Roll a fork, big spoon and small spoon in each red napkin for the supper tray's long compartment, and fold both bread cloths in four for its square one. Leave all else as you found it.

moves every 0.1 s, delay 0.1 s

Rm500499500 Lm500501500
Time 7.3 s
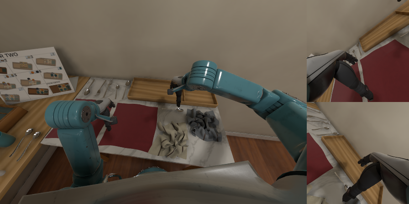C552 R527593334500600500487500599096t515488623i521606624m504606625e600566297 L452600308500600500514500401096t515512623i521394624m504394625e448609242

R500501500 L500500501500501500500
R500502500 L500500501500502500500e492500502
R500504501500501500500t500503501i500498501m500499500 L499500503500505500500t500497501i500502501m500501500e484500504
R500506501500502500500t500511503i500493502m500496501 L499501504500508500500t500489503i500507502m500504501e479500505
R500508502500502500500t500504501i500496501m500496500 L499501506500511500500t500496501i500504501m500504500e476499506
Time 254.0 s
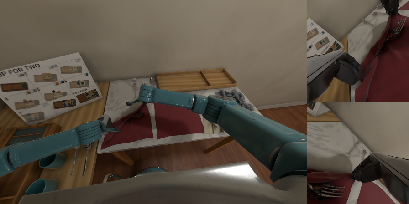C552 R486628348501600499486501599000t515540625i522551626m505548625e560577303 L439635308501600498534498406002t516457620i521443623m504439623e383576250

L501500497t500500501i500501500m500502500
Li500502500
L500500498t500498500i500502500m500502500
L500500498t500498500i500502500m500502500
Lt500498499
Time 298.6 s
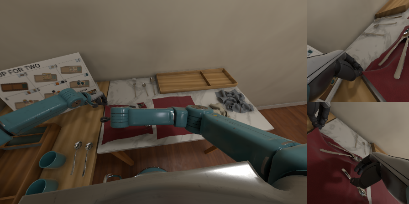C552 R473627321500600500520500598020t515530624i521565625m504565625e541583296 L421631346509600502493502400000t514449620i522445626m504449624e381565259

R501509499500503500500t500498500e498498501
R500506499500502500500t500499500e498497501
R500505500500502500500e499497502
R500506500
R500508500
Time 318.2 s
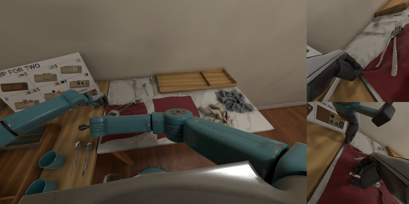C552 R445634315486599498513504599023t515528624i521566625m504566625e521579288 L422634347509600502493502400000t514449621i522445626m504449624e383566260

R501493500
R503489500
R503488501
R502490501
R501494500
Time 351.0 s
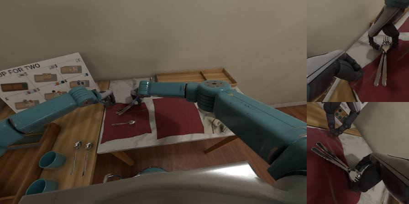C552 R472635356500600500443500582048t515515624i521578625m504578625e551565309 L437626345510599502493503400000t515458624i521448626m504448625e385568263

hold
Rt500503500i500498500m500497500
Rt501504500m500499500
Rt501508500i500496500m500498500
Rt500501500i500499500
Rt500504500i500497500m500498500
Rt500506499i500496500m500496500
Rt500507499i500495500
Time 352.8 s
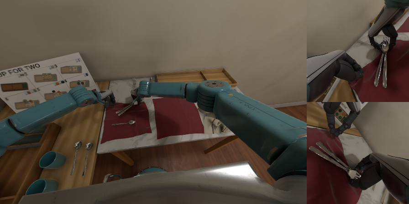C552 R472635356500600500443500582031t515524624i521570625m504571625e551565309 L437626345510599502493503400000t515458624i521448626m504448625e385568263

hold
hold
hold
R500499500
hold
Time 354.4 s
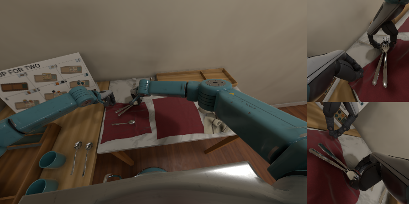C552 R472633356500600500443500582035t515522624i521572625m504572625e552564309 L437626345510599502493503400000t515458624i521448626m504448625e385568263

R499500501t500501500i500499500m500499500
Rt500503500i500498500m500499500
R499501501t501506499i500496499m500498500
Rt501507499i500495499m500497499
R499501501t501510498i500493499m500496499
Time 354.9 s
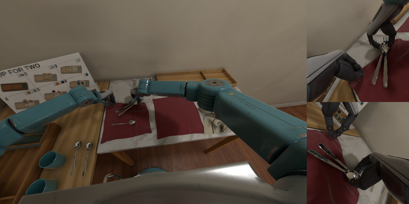C552 R472633357500600500443500582026t516528623i521568625m504570625e551564309 L437626345510599502493503400000t515458624i521448626m504448625e385568263

Rt500508498i500494499m500496499
Rt500507498i500495499m500496499
Rt500505499i500495499m500497500
Rm500497500 Li500502499
Rt500504499i500496499 Lt500497499
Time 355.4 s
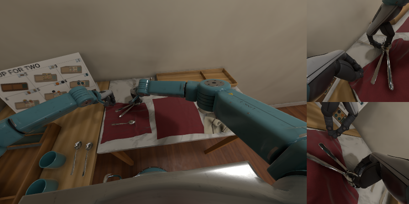C552 R472633357500600500443500582011t516537622i521562624m504564624e551564309 L437626345510599502493503400000t515458624i522448626m504448625e385568263

Ri500495499m500498500
Rt500491503i500503502m500502502
Rt500493503i500505501m500500501
Rt500494502i500502500m500501500
Rt501505499i500496499m500498499
Rt501512497i500491498m500496499 Li499503499
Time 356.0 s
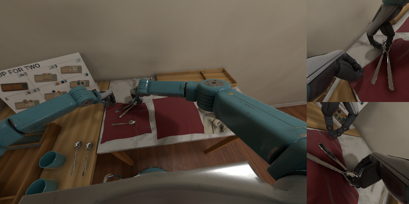C552 R472633357500600500443500582019t515531624i521565625m504564625e551564309 L437626345510599502493503400000t514458624i522448626m504448625e385568263

Rt501515496i499491498m500495499
hold
Rt501505499i500495499m500498500 Li500503499
R500501501t501499500i500498500m500499500
hold
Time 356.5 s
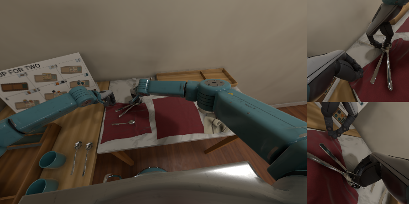C552 R472633357500600500443500582008t515538623i521561625m504561625e551564309 L437626345510599502493503400000t514458624i521448626m504448625e385568263

Rt500501500i500497499m500498499
Rm500499500
Lt501496499
hold
hold
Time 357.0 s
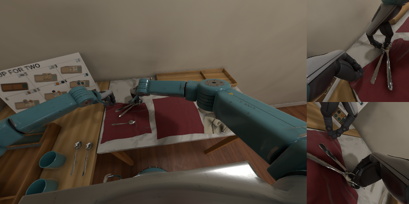C552 R472633357500600500443500582009t515537623i521561625m504561625e550564309 L437626345510599502493503400000t514458624i522448626m504448625e385568263

Rm500498499
hold
hold
Lt501497499
Rt501502500
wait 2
Rt500502499
hold
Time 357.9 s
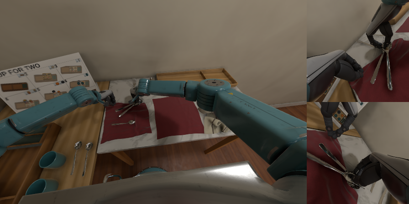C552 R472633357500600500443500582008t515537623i521560625m504560624e550564309 L437626345510599502493503400000t515458624i522448626m504448625e385568263

hold
Ri500497500
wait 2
Rt500504499
Rt501505499i499496499
Rt501506498i499495498m500498499
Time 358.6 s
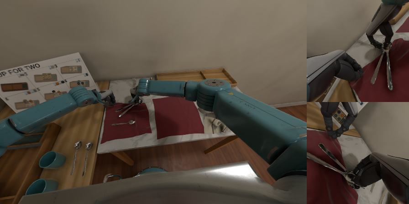C552 R472633357500600500443500582008t515537623i521560625m504560624e550564309 L437626345510599502493503400000t515458624i522448626m504448625e385568263

Rt501507498m500497499
Rt501508498i500494498
Rt501504499i500496499m500498500
Rt500502500i500497499m500499500
hold
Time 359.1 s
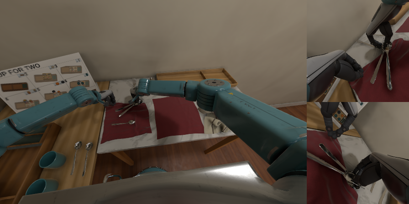C552 R472633357500600500443500582006t515539623i521560625m504560625e550564309 L437626345510599502493503400000t515458624i522448626m504448625e385568263

Rt500503499i500496499m500498499
Rt501505499i500495499
Rt501506498m500497499
Rt501507498i499494498
Rt501508497i499493498m500496499
Rt501509497
Ri500493498
Rt500503500i500496499m501498500
Rt500501500i500497499m501499500
R501503499
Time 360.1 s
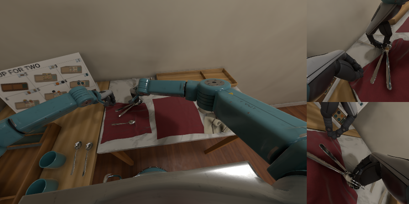C552 R472632357500600500443500582003t515541623i521559625m504558625e550564310 L437626345510599502493503400000t515458624i522448626m504448625e385568263

hold
hold
hold
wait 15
R501501499
R501499499
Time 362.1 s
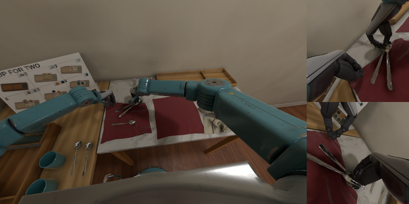C552 R472632357500600500443500582003t515541623i521559625m504559625e551564310 L437626345510599502493503400000t515458624i522448626m504448625e385568263

R500497499t500499500i500498499
R499494499t500495501i500501500m500501500
R498491498t500493501i500503501m500503500
R497490497t500493501i500504501m500504500
R496492495500499500500t500494501i500504501
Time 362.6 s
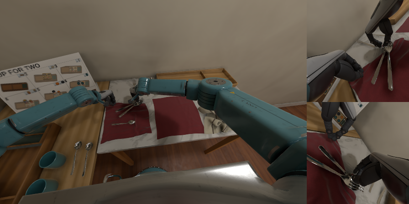C552 R471630356500600500443500582007t515537624i521559625m505559625e551563310 L437626345510599502493503400000t515458624i522448626m504448625e385568263

R495494493500498500500m500502500
R493496489500495500500t500497500i500502500m500502500
R490499486500493500500t500498500i500502500
R489501483500492500500
R489502483500492500500t500499500m500501500
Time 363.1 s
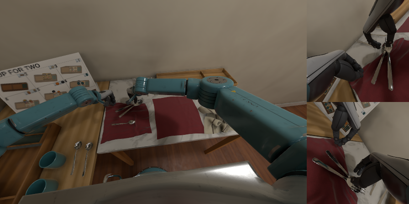C552 R468627352500600500437500578017t515531624i521563625m504563625e551562310 L437626345510599502493503400000t515458624i522448626m504448625e385568263

R491501486500493500500t500499500
R493501490499495500500e497497501
R496501495499497500500
hold
hold
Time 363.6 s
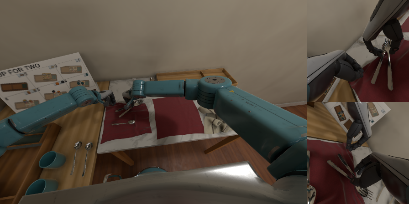C552 R464628345500600500429500571019t515530624i521564626m504564625e550562310 L437626344510599502493503400000t515458624i522448626m504448625e385568263

hold
R500502498 Li500502499
R499503496500501500500t500501500i500499500m500499501
R498505494500502500500t500504499i500497499m500499500
R497506492500502500500t500502500i500499500
R498507493500502500500
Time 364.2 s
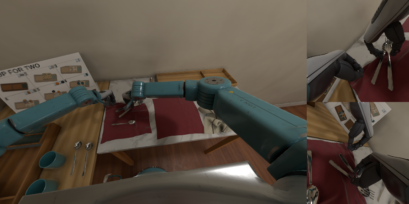C552 R463629344500600500430500572018t515531624i521563625m504563625e550563310 L437625345510599502493503400000t515457624i522448626m504448625e385568263

R499507495 Li499503499
R499507498
R499507499
R500506500
R500506500
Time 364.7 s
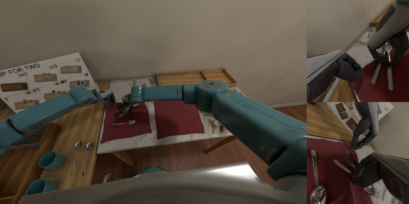C552 R463632341500600500432500573016t515532624i521563626m504562625e549565309 L437625345510599502493503400000t515457624i521448626m504448625e385568263

R501507500m499501501
R501507500m499501502
hold
Rm500502501
Rm500502501
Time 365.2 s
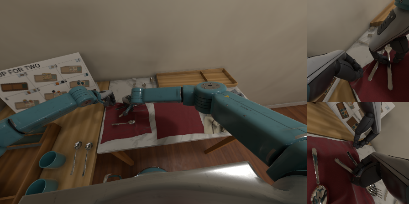C552 R463634341500600500432500573016t515531624i521563626m504561625e548566308 L437625345510599502493503400000t515457624i521448626m504448625e385568263

hold
hold
Rm500502501
hold
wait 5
Rm501502500
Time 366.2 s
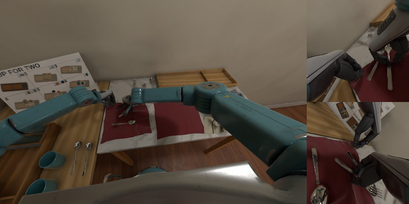C552 R463634341500600500432500573016t515531624i521563626m504562626e548566308 L437625345510599502493503400000t515457624i521448626m504448625e385568263

hold
hold
Rm500502500
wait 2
Rm499501501
hold
Rt500504500i500495500m499496501
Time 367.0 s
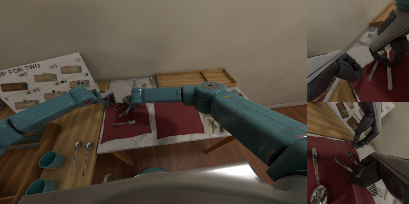C552 R463634341500600500432500573017t515531624i521563626m504563625e549566308 L437625345510599502493503400000t515457624i521448626m504448625e385568263

Rt500502500i500498500m500499500
Rt501506499i500495499m500498499
R501501500t501510497i500493498m500497498
Rt501511497i500493498m500496499
hold
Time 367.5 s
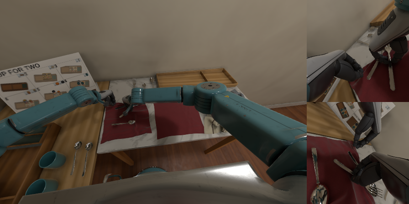C552 R463634341500600500432500573007t516537624i521558625m504560625e549566308 L437625345510599502493503400000t515457624i521448626m504448625e385568263

Rt500504499i500497499m500499500
R500500500 Lt500498499i500502499
Ri499496499
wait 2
R500499500
R500498500 L499500500t501497499
R500497500 Li500503499
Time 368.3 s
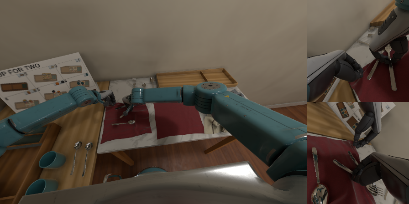C552 R463634341500600500432500573005t515538624i521558625m504559625e549566308 L437625345510599502493503400000t514458624i522448625m504448625e385568263

R500495500 L498500500
R500493500 L497500500
R500492500 L497500499
R500493499500501500500 L497500499
R500493498500502500500 L497500499
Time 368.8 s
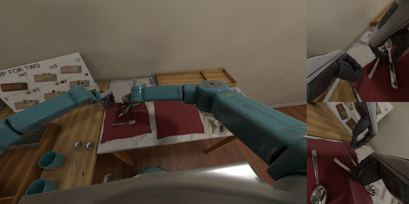C552 R463631341500600500432500573005t515538624i521557625m504559625e549565309 L436625344510599502493503400000t515457624i522448625m504448625e384567262

R500494495500503500500 L496500500
R500495492500505500500 L495500500
R500497489500508499500 L494500499t500499500i499501500m500499500
R499498486500510500500e496502499 L493500499t500503500i500498500m500498500
R499499484500511500500 L493500499t500507500i500494500m500495500
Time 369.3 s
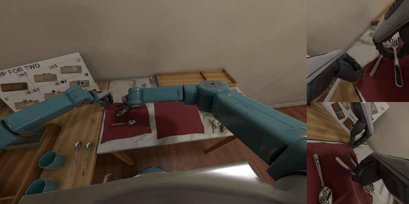C552 R463629337500600500439500579005t515538624i521557625m504559625e550565309 L433625344510599502493503400000t514458624i522447626m504447625e383567261

R500499484500511500500 L492500499t501505500i500496500m500497501
R499499484500511500500 L492500499t501506501i499494501m500495501
R499499483500511500500 L493501499i499497500
R499499483500511499500 L494500499t500504501i499497500m500496500
R500500484500511499500 L495500499t500502500m500498500
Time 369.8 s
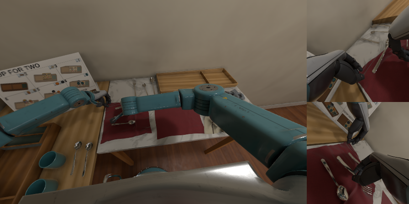C552 R463628328500600500459500591005t515538623i521557625m504559625e546568307 L429625343510599502493503400010t515466625i521441626m504441625e381565259

R500501484500511500500 L496500499t500503500i500497500m500497500
R500501484500511500500 Lt500501500i500498500m500499500
R500501483500511500500 L498500500t500502500i500497500m500498500
R500501483500511500500e491514489 Lt500502500m500498500
R500502484500510499500e491515488 L498500500t500503500i500498500
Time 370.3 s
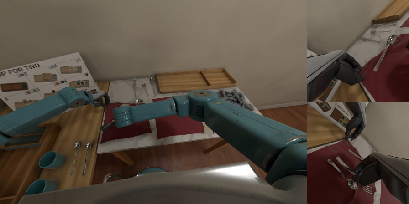C552 R463628320500600500476500597005t515538623i521557625m504559625e543572304 L428625343510599502493503400015t515468625i521438626m504438625e381565258

R500503486500509499500e491510490 Lm500498500
R500503490500507500500 Li500499500m500498500
R500504492500505500500 Lt500501500i500499500
R500505496 L500500500
R500505499
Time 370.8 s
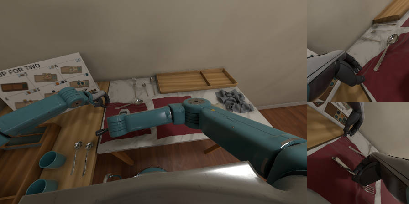C552 R463630314500600500489500599005t515538624i521557625m504559624e539577299 L427626343510599502493503400020t515471625i521436626m504435625e381565258

R500504500 L499500500
Rt502505499m500499500
R500501500
hold
hold
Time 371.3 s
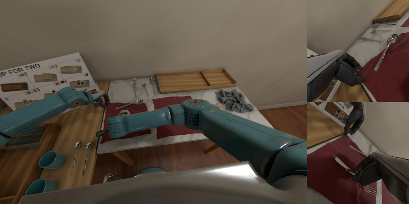C552 R463632314500600500489500599005t516538624i521557625m504558625e538578299 L427626343510599502493503400021t515471625i521435626m504435625e381565258

hold
hold
R500500500500501499500
R499499499500501498500
R497499499501501496500
R497499499501501495500t500506498i500495499m500498500
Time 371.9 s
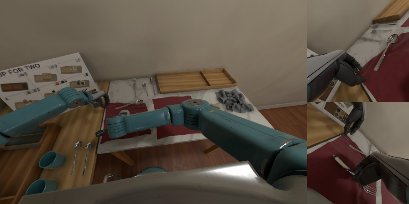C552 R463632314502600500490500600005t516538624i521557625m504558625e537578298 L427626343510599502493503400021t515471625i521435626m504435625e381565258

R497499499501502496500
R496500498500502497500
R495501498500502498500
R495501498
R497502499
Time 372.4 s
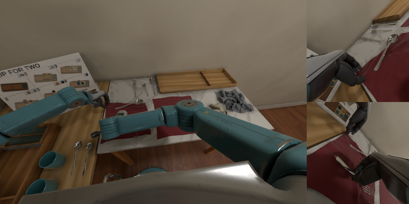C552 R461632313508600501493500600004t515538624i521557626m504558625e532577296 L427626343510599502493503400021t515471625i521435626m504435625e381565258

R499503499500501500500
R500503500
R500502500
hold
hold
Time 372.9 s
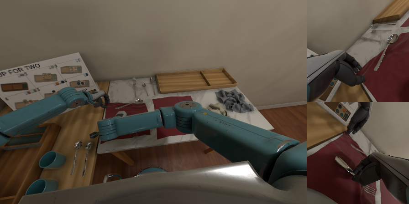C552 R460633313508600501494500600004t515538624i521557626m504558625e531577295 L427626343510599502493503400021t515471625i521435626m504435625e381565258

hold
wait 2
Rt501503499i500498499
R500500499t500499500i500499500m500499500
Ri500501500m500501500
Rt500499500i500502500m500502500
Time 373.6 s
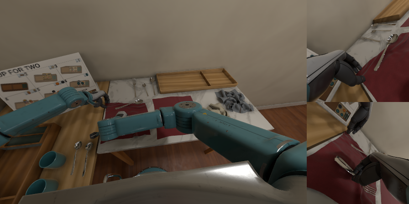C552 R460633313508600501494500600005t515538624i521557626m504558625e531578295 L427626343510599502493503400021t515471625i521435626m504435625e381565258

Rt500496500i500505500m500503500
Ri500503500
hold
Rt500498501
R500498499t500497501i500502500m500502500
